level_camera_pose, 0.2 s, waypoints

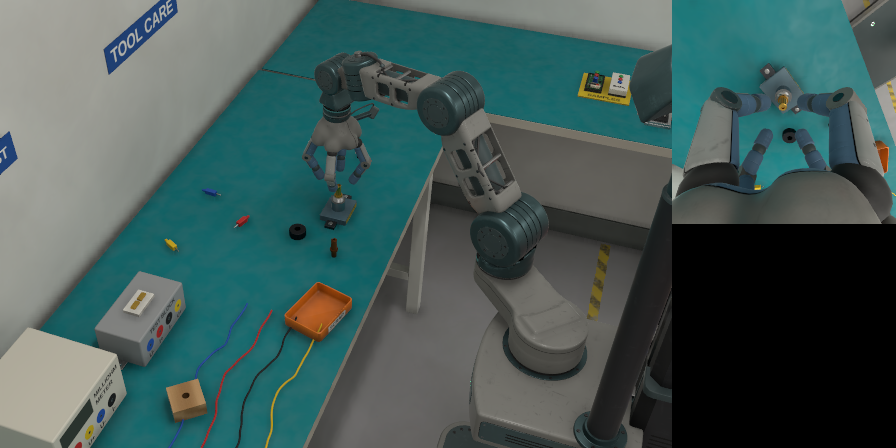R 5 1160 1511, 0 100 0, -21 0 -98, 54, tips 0 -36 157, 37 0 158, 0 37 157, -37 0 157. Camera 1275, 0 65 76, 100 0 0
R501790628500600500479500402054t500500500i500500500m500500500r500500500

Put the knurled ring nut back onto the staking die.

R496787623500600500492500400054i501500500
